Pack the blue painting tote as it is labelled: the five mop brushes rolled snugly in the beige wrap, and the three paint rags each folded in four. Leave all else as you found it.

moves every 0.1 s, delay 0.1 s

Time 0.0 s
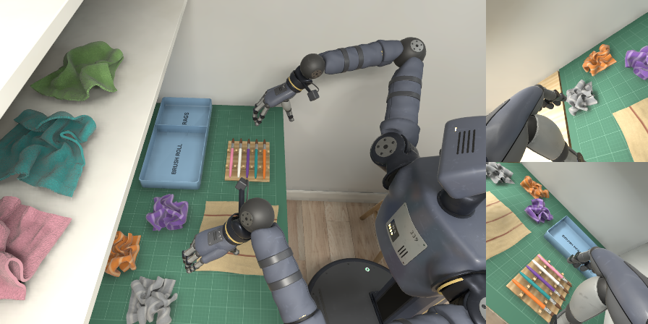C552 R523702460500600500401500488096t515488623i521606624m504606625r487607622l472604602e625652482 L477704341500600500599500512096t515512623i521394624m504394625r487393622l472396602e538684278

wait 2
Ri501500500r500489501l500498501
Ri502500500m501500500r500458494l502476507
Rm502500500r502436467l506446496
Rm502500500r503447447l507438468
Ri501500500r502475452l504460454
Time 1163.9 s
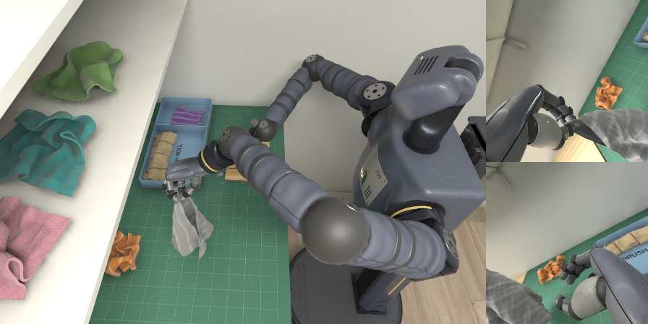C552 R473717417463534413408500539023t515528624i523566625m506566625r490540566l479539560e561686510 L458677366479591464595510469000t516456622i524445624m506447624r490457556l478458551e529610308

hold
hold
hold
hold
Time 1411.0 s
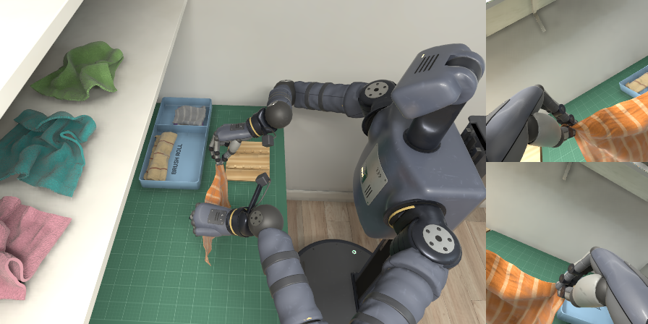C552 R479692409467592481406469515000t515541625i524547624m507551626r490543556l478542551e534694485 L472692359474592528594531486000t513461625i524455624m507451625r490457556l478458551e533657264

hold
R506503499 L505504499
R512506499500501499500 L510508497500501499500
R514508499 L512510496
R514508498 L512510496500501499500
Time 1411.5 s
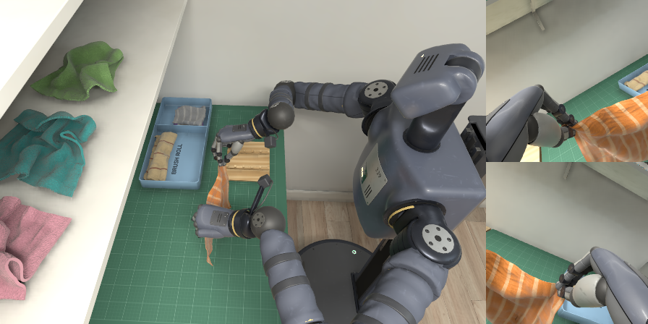C552 R482694409467592481406470515000t515541625i524547624m507551626r490543556l478542551e535695485 L474694358475592528594530485000t513461625i524455624m507451625r490457556l478458551e534658263

R514508499500501499500 L512510497
R514508499 L511510497500501499500
R513508499500501499500 L511510497500501499500
R513508498500501499500 L512510497500501499500
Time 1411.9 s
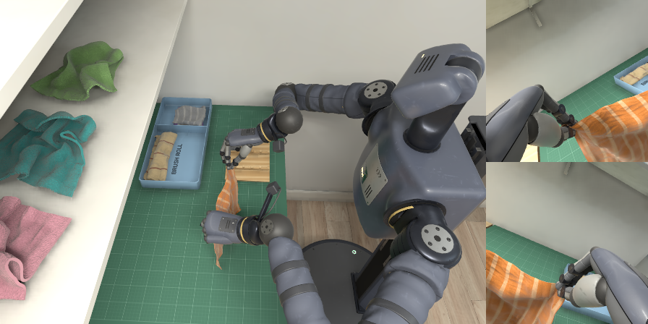C552 R488697408468593481406471517000t515541625i524547624m507551626r490543556l478542551e536697485 L479699357476593529594529484000t513461625i524455624m507451625r490457556l478458551e537660261

R513508499500501498500 L512510496500501499500
R512509499 L509511496
R506510500 L504512499
R500511501 L499511500
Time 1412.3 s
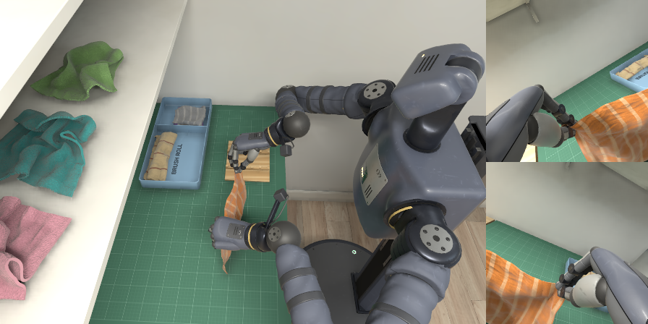C552 R493701408469593481406472518000t515541625i524547624m507551626r490543556l478542551e538700484 L483703355478593529594528482000t513461625i524455624m507451625r490457556l478458551e540663258

R495512501 L495511501
R494511501500500501500 L494511501
R494511501e505501505 L494511501
R494511501 L495511501e496502504
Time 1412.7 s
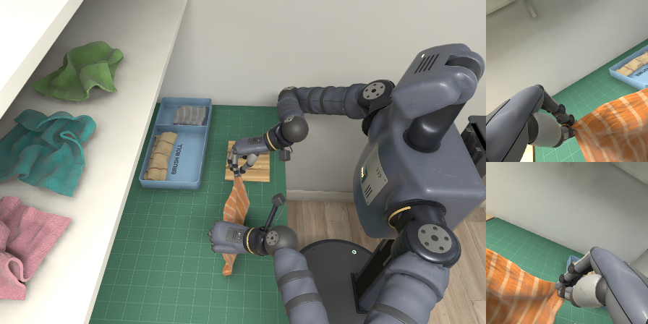C552 R492706408469593481406472518000t515541625i524547624m507551626r490543556l478542551e540702486 L482708355478593529594528482000t513461625i524455624m507451625r490457556l478458551e539665259

R494510501500500501500 L494510501500500501500
R494510502 L493509502
R493510502 L493510502
R492510502500500501500 L492510501500500501500
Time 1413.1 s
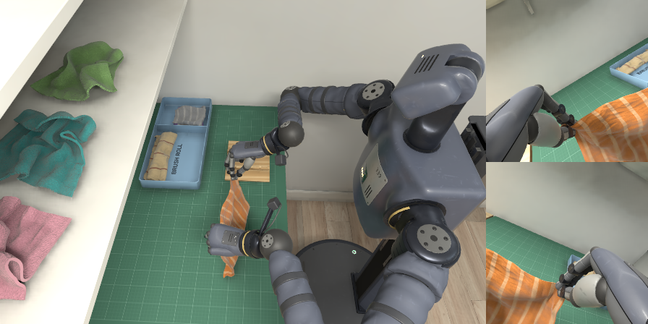C552 R489711408468593481406471518000t515541625i524547624m507551626r490543556l478542551e542703487 L479713356477593529594529482000t513461625i524455624m507451625r490457556l478458551e538667260

R491509501 L491510501
R490508501500500501500 L491509502
R489508502 L491508502500500501500
R490509503500500501500 L490507501
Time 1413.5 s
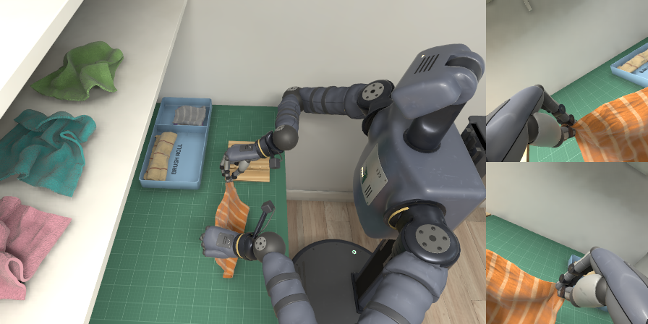C552 R485715409467593482406470518000t515541625i524547624m507551626r490543556l478542551e544704488 L476717357476593529594530482000t513461625i524455624m507451625r490457556l478458551e536669262

R490508502 L490507502
R490508502 L490508502501500501500
R490508502500500501500 L490508502
R490508502 L490508502500500501500
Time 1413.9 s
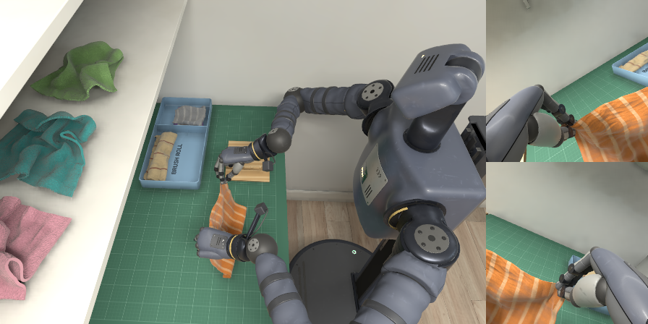C552 R481718410466592482406469518000t515541625i524547624m507551626r490543556l478542551e545705488 L471720358475592530593531482000t513461625i524455624m507451625r490457556l478458551e534671264

R489508502 L490508502
R489508502500500501500 L491508502500500501500
R489507502 L490507501e495501505
R489507502500501501500e499499500 L489506502
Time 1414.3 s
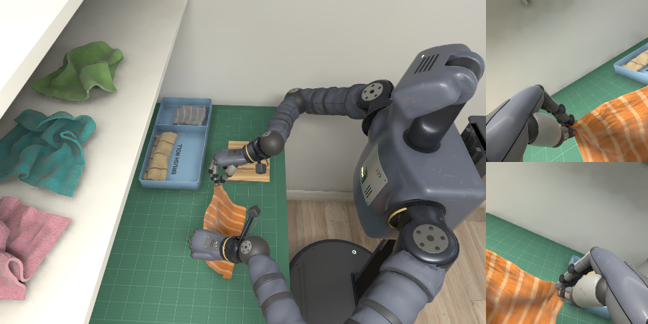C552 R476722411465592482407468517000t515541625i524547624m507551626r490543556l478542551e546706488 L467724358474592530593532482000t513461625i524455624m507451625r490457556l478458551e532673266

R489506502 L489505502500499501500
R489506503500500501500 L489506502
R489506502 L489506502500500501500
R488506502501500501500 L489505502
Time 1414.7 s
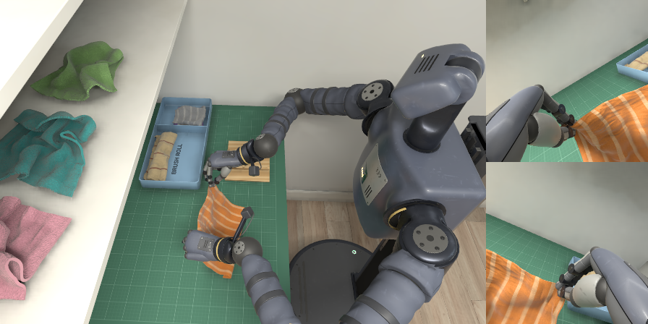C552 R471725412464592482407467518000t515541625i524547624m507551626r490543556l478542551e546706488 L462727359473592529593533483000t513461625i524455624m507451625r490457556l478458551e530674268

R488506502 L489505502501500501500
R488505502500500501500 L489505502
R488505502 L488504502
R488505502500500501500 L488504502500500501500
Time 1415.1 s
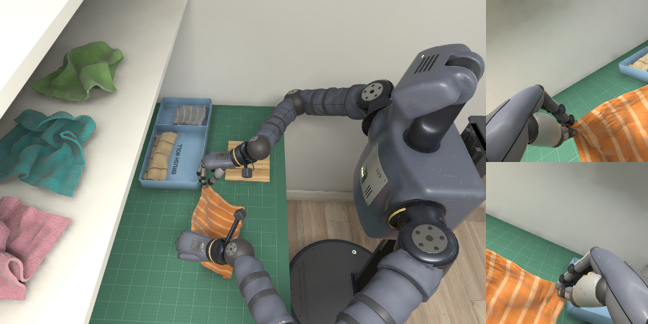C552 R466727413463591483408466518000t515541625i524547624m507551626r490543556l478542551e545707487 L457729360472591530592534483000t513461625i524455624m507451625r490457556l478458551e528676270

R489506502 L489505502
R489506503500500501500 L489505502
R488505503 L489505502500500501500
R488504502500500501500 L489505502
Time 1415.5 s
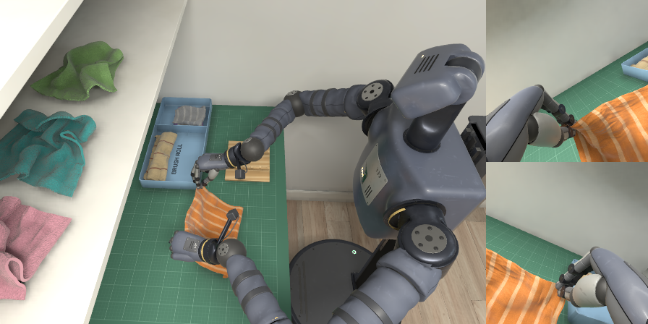C552 R460730414462591483408465518000t515541625i524547624m507551626r490543556l478542551e545707486 L452731361471591530592535482000t513461625i524455624m507451625r490457556l478458551e526677273

R488504502e496497498 L488504503
R487504502500500501500 L487503502500500501500
R487504502 L488503502
R488504502 L488504503e494500508
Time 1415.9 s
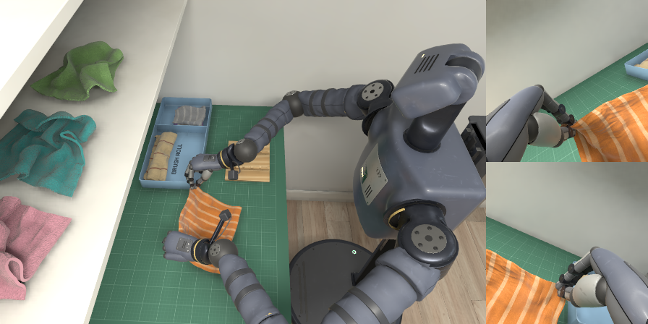C552 R455732415461591483408464517000t515541625i524547624m507551626r490543556l478542551e543707485 L446733362471591530592536482000t513461625i524455624m507451625r490457556l478458551e524679276

R487503503 L488503502e494499508
R487503503500500501500 L487502502500499501500e494499508
R488503503 L487502502e495502508
R488503502 L488503502e495502508
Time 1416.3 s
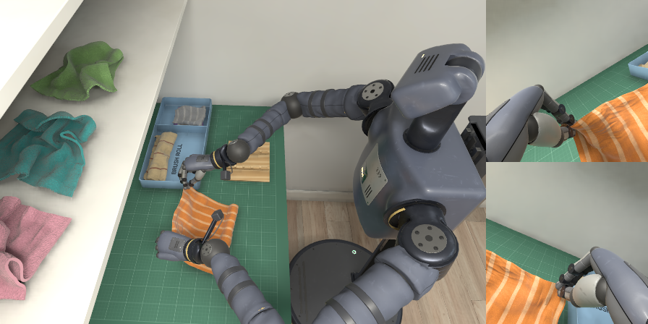C552 R449734416461590483409463517000t515541625i524547624m507551626r490543556l478542551e542707483 L441734363470590530592536483000t513461625i524455624m507451625r490457556l478458551e521679280

R487502502 L488503503
R487503502 L487502502501500501500
R487503503500500501500 L487503502
R488503502 L489503502
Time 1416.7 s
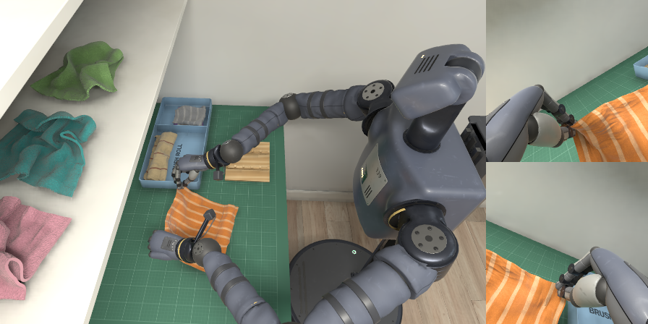C552 R444735417460590483409463517000t515541625i524547624m507551626r490543556l478542551e540706482 L435736364469590531591537483000t513461625i524455624m507451625r490457556l478458551e519679283

R493501501 L493501502
hold
hold
hold
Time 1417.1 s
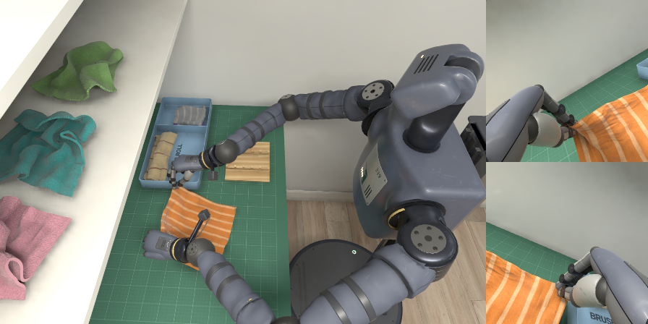C552 R440736418460590483409463517000t515541625i524547624m507551626r490543556l478542551e539706480 L432737365469590531591537483000t513461625i524455624m507451625r490457556l478458551e518680286

hold
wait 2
R501501501
hold
R500500500
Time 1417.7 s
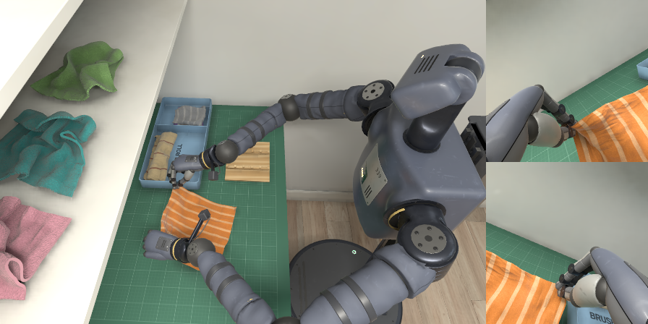C552 R440736418460590483409462517000t515541625i524547624m507551626r490543556l478542551e539706480 L432736365469590531591538483000t513461625i524455624m507451625r490457556l478458551e518680286

hold
hold
R506500499 L505501499
R511501498 L510501498
R514502498 L513501498
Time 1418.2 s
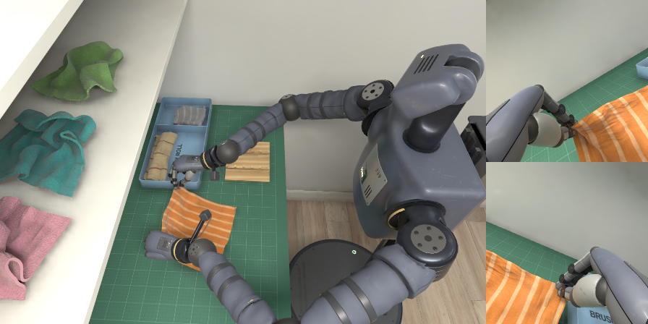C552 R442736418460590483409463517000t515541625i524547624m507551626r490543556l478542551e539707481 L433737365469590531591537483000t513461625i524455624m507451625r490457556l478458551e519680285

R514501498 L513501499
R513502499e505500505 L513503498
R512502499 L512502498
R513502498 L512502499
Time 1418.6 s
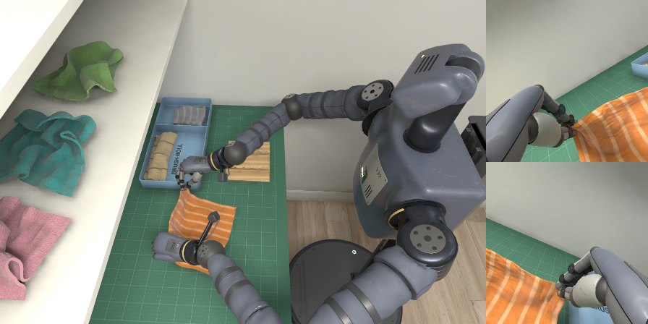C552 R448737417460590483409462517000t515541625i524547624m507551626r490543556l478542551e542708483 L439738364469590531591538483000t513461625i524455624m507451625r490457556l478458551e521682282

R514502498500500499500 L512502499500500499500
R513502498 L512502498
R513502498 L511502498e503499495
R513502498500500499500 L512502499
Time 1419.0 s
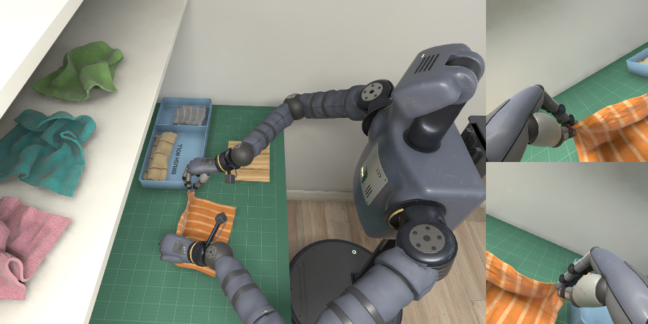C552 R453738416460590483409463517000t515541625i524547624m507551626r490543556l478542551e544709484 L444738363469590531591537483000t513461625i524455624m507451625r490457556l478458551e523683279

R513502498 L512502499500500499500
R513502498 L512502498
R513503498 L511502498
R513503498500500499500 L511503498
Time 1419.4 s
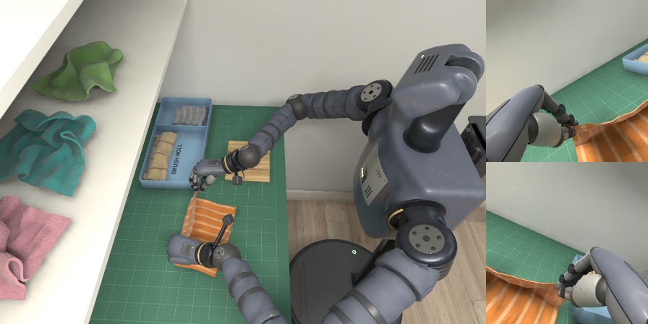C552 R459739415461590483408464517000t515541625i524547624m507551626r490543556l478542551e547711486 L449739362470590531592536483000t513461625i524455624m507451625r490457556l478458551e525683276

R513504498e504500503 L512504499499501499500
R512504498e504500503 L512504498
R512504498e505502503 L512504498500500499500
R513504498500500499500 L511504498
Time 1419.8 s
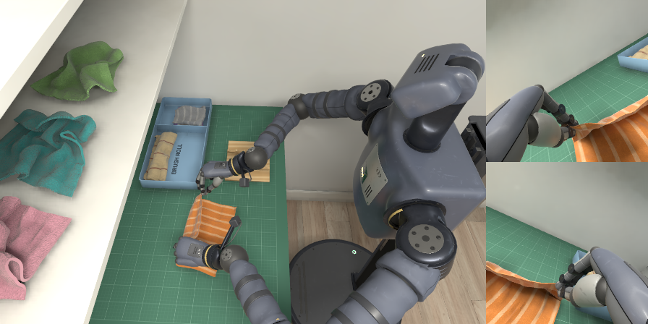C552 R465740414462591483408464517000t515541625i524547624m507551626r490543556l478542551e549711487 L454741362471591530592535482000t513461625i524455624m507451625r490457556l478458551e527684274

R513504498 L511504498
R512504498 L511504498
R512504498 L512504498
R513504498 L512504498
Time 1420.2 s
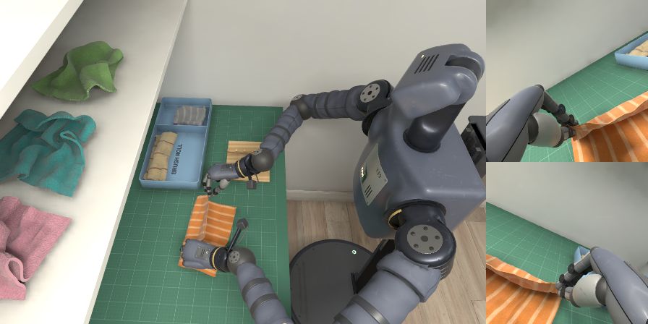C552 R470742413462591483408465517000t515541625i524547624m507551626r490543556l478542551e551713488 L459743361471591530592535483000t513461625i524455624m507451625r490457556l478458551e530685272

R512504498500500499500 L511504499500500499500
R507502499 L506502499
R502501500
hold
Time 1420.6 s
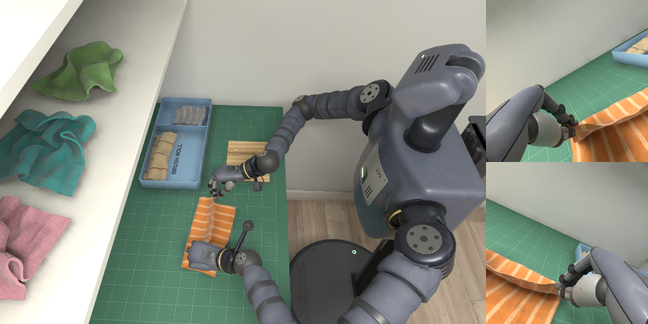C552 R474743413463591483408466518000t515541625i524547624m507551626r490543556l478542551e553714488 L463744360472591530592534483000t513461625i524455624m507451625r490457556l478458551e531687270

hold
hold
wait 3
R504503499500500503500 L503503499500500503500
R508506498501500505500 L506506497501500505500e506507497
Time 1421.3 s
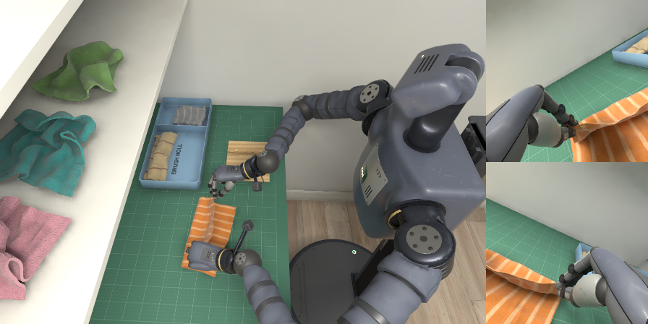C552 R474743413463591483408465518000t515541625i524547624m507551626r490543556l478542551e553714488 L463744360472591530592535483000t513461625i524455624m507451625r490457556l478458551e531687270

R511508498501500505500 L508507496501500505500
R511507498501500505500 L508506497501500505500
R510508498501500506500 L507507497501500506500
R509508498501500506500 L507507497501500506500
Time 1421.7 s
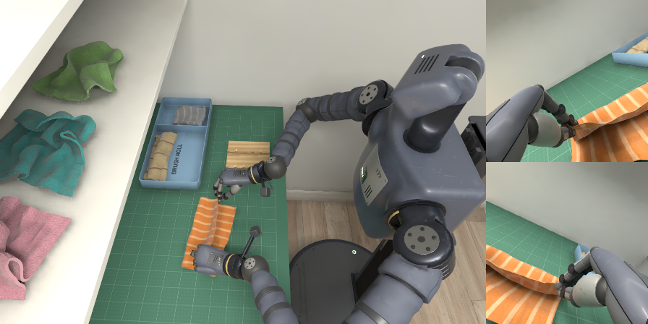C552 R478747412455588484411458517000t515541625i524547624m507551626r490543556l478542551e558717488 L466747359465588531589542483000t513461625i523455624m507451625r490457556l478458551e535690269

R509507498501500506500e508505500 L507507497501500505500
R510507497501500505500e507504500 L507507497501500505500
R509508498501500505500 L506507497501500505500
R507507498501500504500 L505507498501500505500
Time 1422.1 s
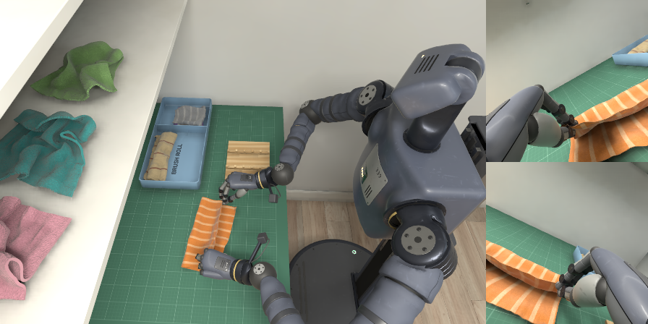C552 R482750411448584485415451516000t515541625i524546624m507551626r490543556l478542551e561720488 L468750357458585533585549484000t512461625i523455624m507451625r490457556l478458551e539695267

R507507498500500504500 L505507498501500504500
R506507499500500504500 L505507498501500504500
R506508499501500504500 L505507498501500504500
R506507499501500504500 L505507499501500504500
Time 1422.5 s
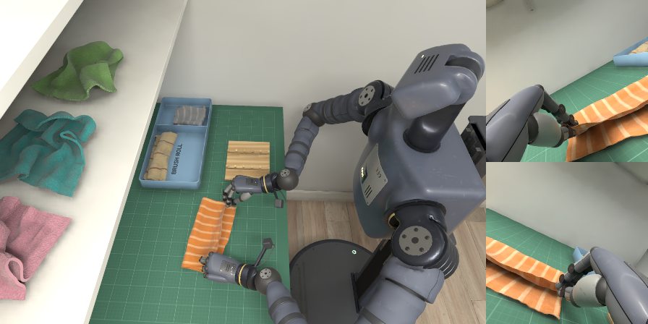C552 R484753410443581486418445516000t515541625i524546624m507551626r490543556l478542551e565722487 L470753357452581534582555484000t512461625i523455624m507451625r490457556l478458551e543699267

R507507498501500503500 L505507499501500504500
R507507499501500503500 L505507499501500504500
R506507499501500504500 L505507498501499504500
R506507499500500504500 L504506498500499503500
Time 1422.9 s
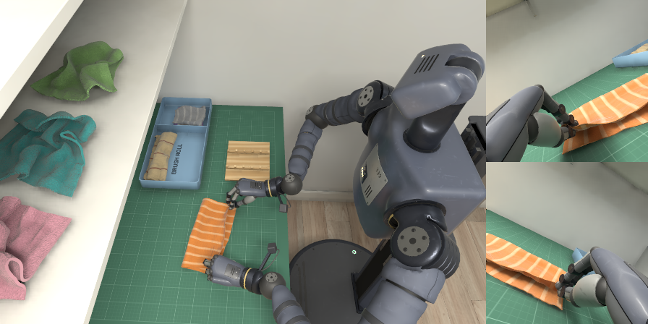C552 R487756410439578487421441515000t515541625i524546624m507551626r490543556l478542551e568724486 L472756356448578535579560485000t512461625i523455624m507451625r490457556l478458551e546703267

R504504499 L503504499500500502500
hold
hold
hold
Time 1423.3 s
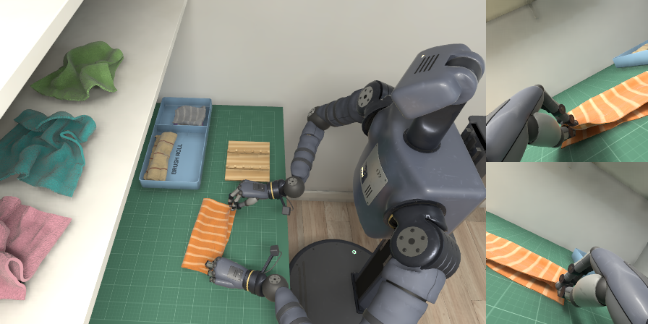C552 R488757409437576487423439515000t515541625i524546624m507551626r490543556l478542551e570725486 L473757355446576535577562486000t512461625i523455624m507451625r490457556l478458551e547705267

hold
hold
L500499501
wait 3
R502500499 L501500500
R504500499 L502500500
R505501499
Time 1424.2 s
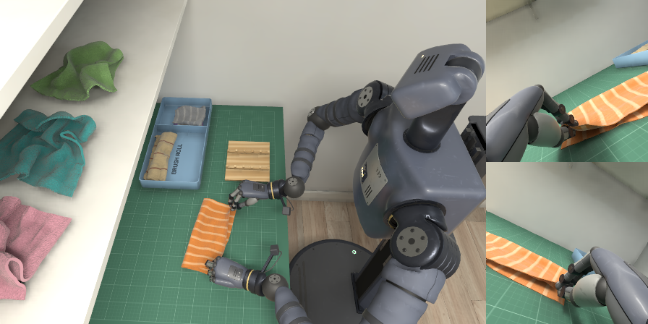C552 R489757409437576487422439515000t515541625i524546624m507551626r490543556l478542551e570726486 L473757356446576535577562485000t512461625i523455624m507451625r490457556l478458551e547705267

R505501500 L502500499
R505500499 L502500499
R504500499 L502500500
hold
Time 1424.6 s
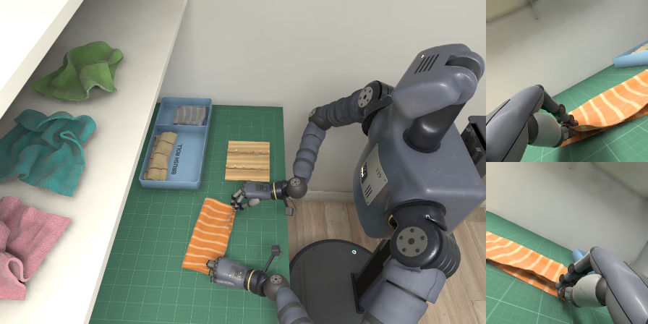C552 R491757409437576487423439515000t515541625i524546624m507551626r490543556l478542551e571726486 L474757356446576535577562485000t512461625i523455624m507451625r490457556l478458551e548705266

R501500500
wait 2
R499499500i498495498
Rt501513495i499497499m499494496r500499502l500499501 L499499500t504486496i499501500m499504498r500501502l500501501
R499498500t500501498i500506501m500502498r500499504l501499503 L498498500t503497498i501490502m499495499r500501504l501502505
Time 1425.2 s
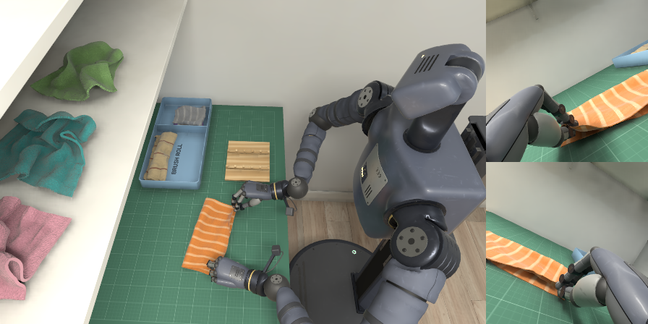C552 R491757409437576487423439515000t515541625i524547624m507551626r490543556l478542551e571726486 L474757356446576535577562485000t512461625i523455624m507451625r490457556l478458551e548705266

R499498501t500499499i499506501m500502499r500497507l501497506 L498498500t503498499i501493501m499496500r500502508
R498498501t500490499i500513501m500511499r500498508l501498507 L499498500t503508499i501486501m499488500l501502507
R498498500t499495500i500505500m500505500 L499498500t501504500i499493500m500494501
R499498500t500489500i500511500m500511500r500501503l500500503 L499498500t501511500i499487500m500489500r500500502
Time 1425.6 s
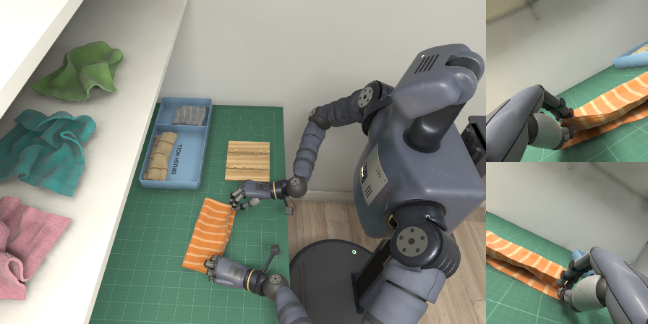C552 R490757409437576487423439515005t515537624i524556625m507557625r490540564l479539557e571726486 L474756356446576535577562485004t515463624i524444625m506443625r490459564l479461558e547704266

R500498500t500494500m500506500r500500501 L500498500t500507500i499493500m500494500r500500502
R503499500m500504500r500500501e498498501 L503498500i500496500
R506499499i500503500m500501500 L507499499i500499500
R508499499 L510500498
